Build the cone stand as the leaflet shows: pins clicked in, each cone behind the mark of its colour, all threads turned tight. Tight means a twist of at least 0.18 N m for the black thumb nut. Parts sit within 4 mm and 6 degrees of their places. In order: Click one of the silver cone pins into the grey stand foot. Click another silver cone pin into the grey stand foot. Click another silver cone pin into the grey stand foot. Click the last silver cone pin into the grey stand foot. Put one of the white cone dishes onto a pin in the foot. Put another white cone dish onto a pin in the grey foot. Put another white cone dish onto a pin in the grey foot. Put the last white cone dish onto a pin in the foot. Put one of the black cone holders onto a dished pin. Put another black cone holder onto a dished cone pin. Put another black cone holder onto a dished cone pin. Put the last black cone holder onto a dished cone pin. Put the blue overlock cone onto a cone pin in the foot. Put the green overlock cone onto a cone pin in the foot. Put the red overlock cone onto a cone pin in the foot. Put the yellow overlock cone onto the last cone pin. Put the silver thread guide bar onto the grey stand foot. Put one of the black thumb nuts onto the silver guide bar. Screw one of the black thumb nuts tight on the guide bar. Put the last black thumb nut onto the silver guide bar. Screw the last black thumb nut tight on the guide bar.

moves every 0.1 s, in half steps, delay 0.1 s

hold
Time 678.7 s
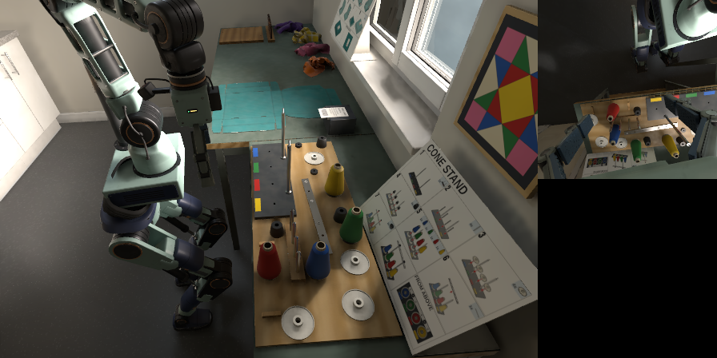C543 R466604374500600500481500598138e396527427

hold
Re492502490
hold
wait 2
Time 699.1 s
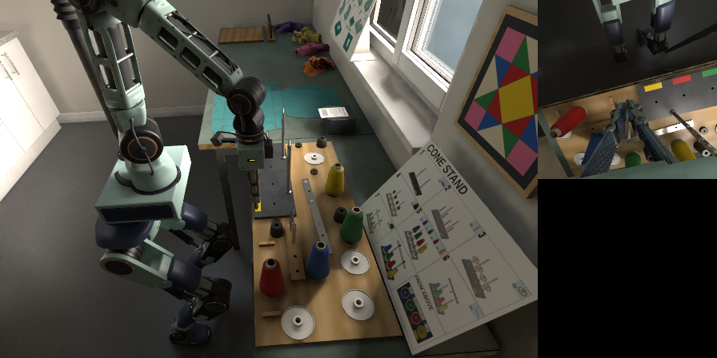C543 R490645392499600498494502600010e421526414

R513522606503500499500
R515522607
R513522606
R513522606
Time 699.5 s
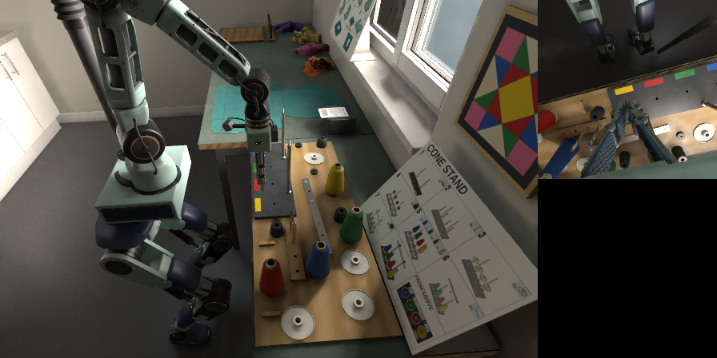C543 R493650416499600499494501600010e423526418

R515524607
R515524607
R515522603
R513518592
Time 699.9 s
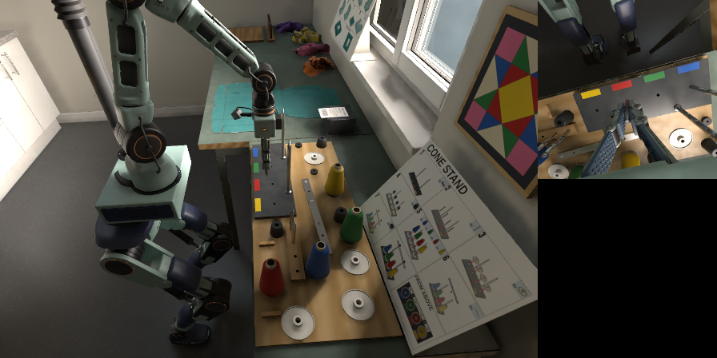C543 R496655439499600499494501600010e430528426

R511516579
R509512559
R506508541
R503504525
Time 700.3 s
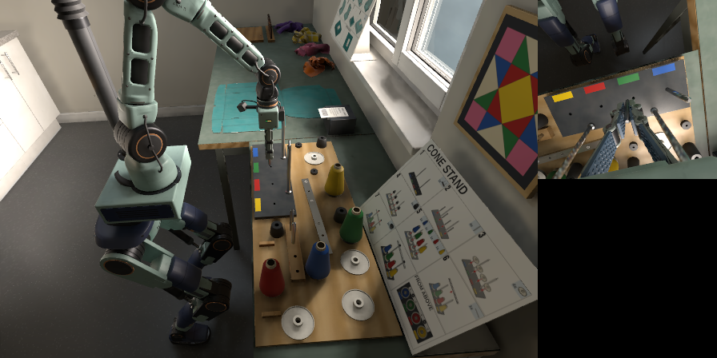C543 R499658455499600499494501600010e436530435

R502502515e501504514
R503500507
R501500503
hold
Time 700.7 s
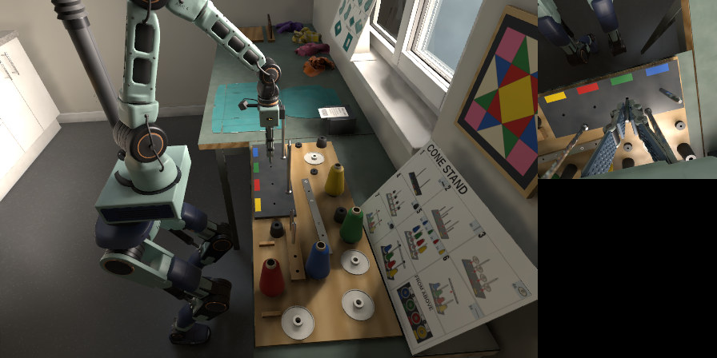C543 R499659458500600499494500600010e437531438

hold
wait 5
R501510498
R499518497499500502500
R499518497
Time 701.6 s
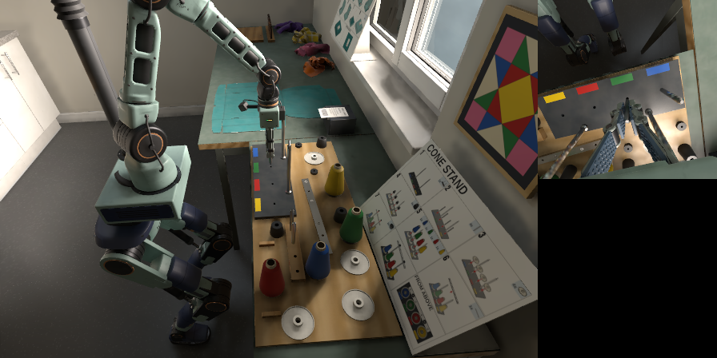C543 R499660457499600499494501600010e437531438

R500512500
R500508500
R500508500
hold
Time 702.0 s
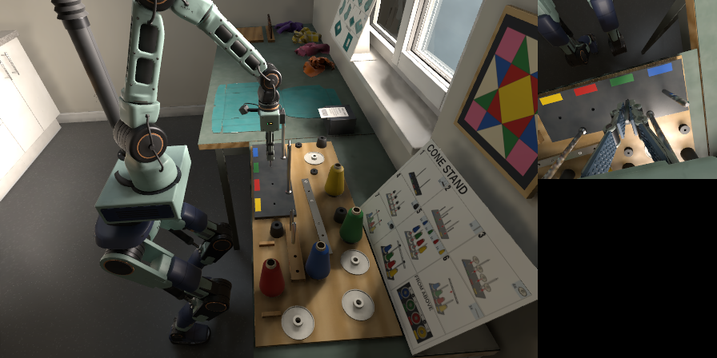C543 R499663457499600499494501600010e439532439

hold
hold
R498510499
R498516499
R500516500
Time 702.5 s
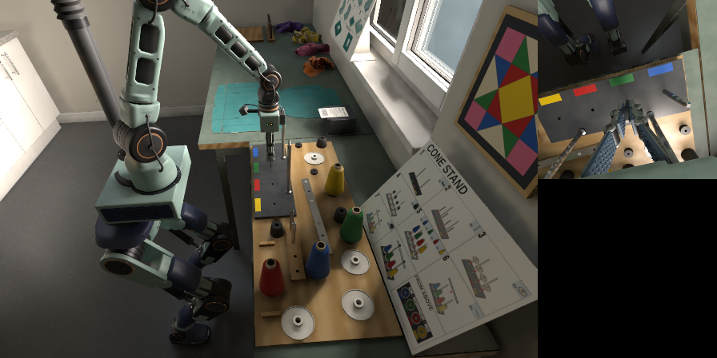C543 R499664457499600499494501600010e440532440

R500516500
hold
hold
R498508499
R498504499
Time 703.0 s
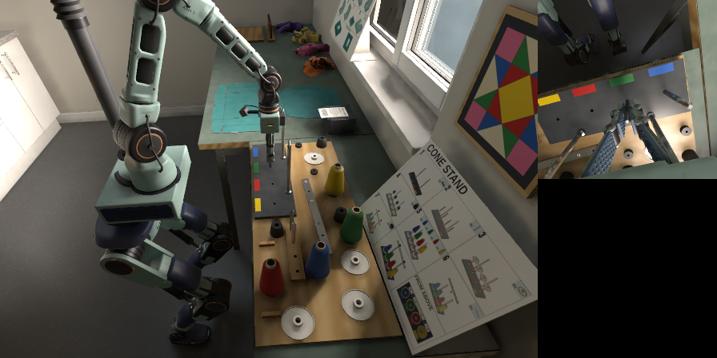C543 R499664457499600499494501600010e440533440

R500502500
R500500500
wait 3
R500500500500500500514
hold
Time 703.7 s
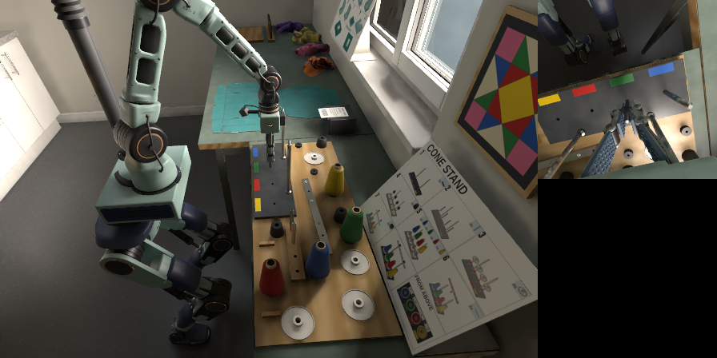C543 R499664457499600499494501600010e440533440

hold
hold
hold
hold
R500476500
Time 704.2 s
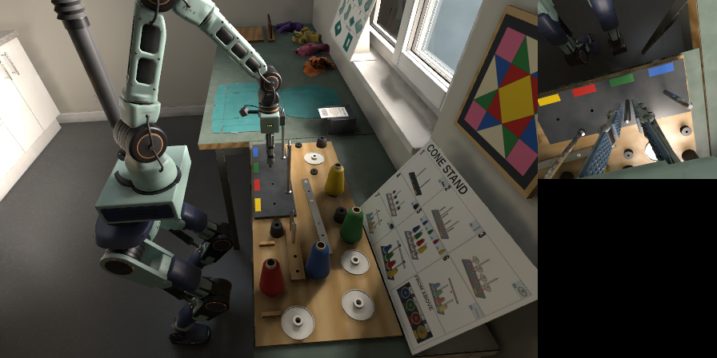C543 R499664457499600499494501600024e440533440

R500450500
R499426497
R498414492500500500503
R495414469500494500500
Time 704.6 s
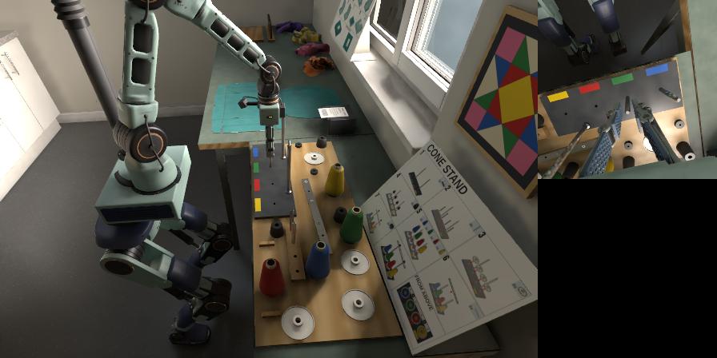C543 R499655457499600499494501600024e435530435

R493428442499488502500
R491458418499480502500
R492482402499474502500
R490496396500474500500
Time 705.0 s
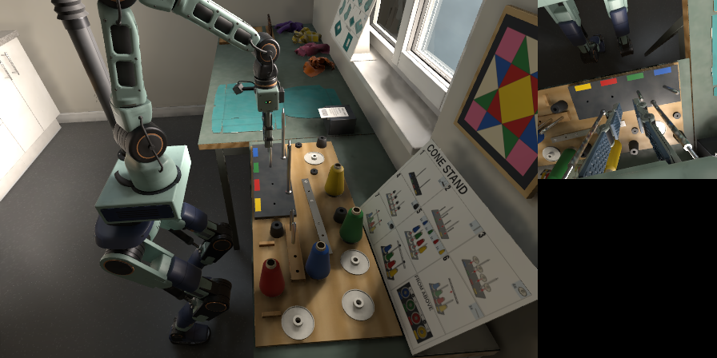C543 R498639446500600499485501599027e425526424

R494502394500474500500
R504506397499474502500
R517508398497474501500
R531512402498474499500
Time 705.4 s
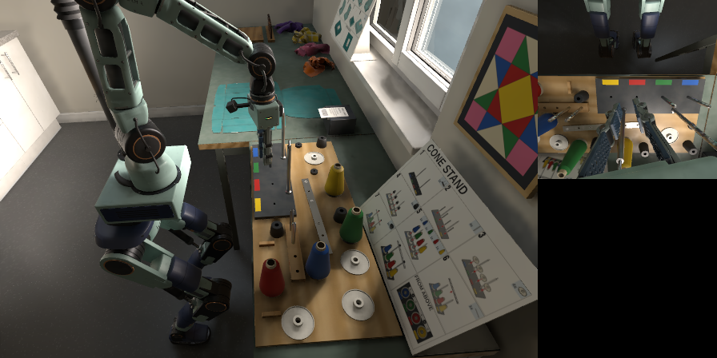C543 R496639423499600500465499594027e421526418

R540514407498474499500
R546518411497476501500
R549518418498478499500
R545516425498478499500e568518515
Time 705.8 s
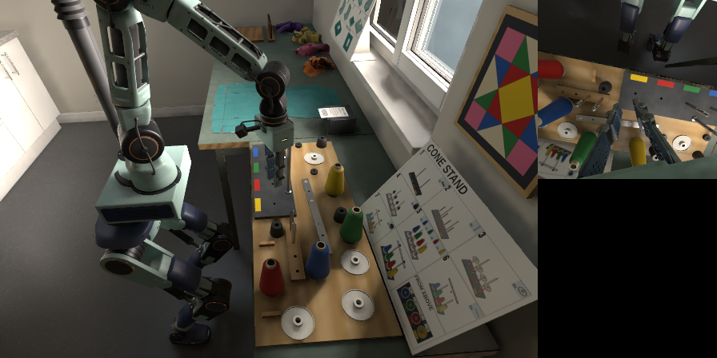C543 R504642402499600500448499586027e432527421

R537514438498482499500
R529510456498486499500
R521506466498490499500
R512504479498494499500
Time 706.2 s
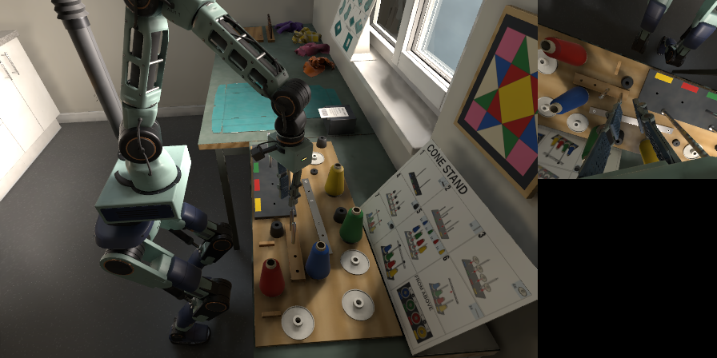C543 R512645388499600500437499578027e445531422

R506502490
R502502497
R501500498
hold
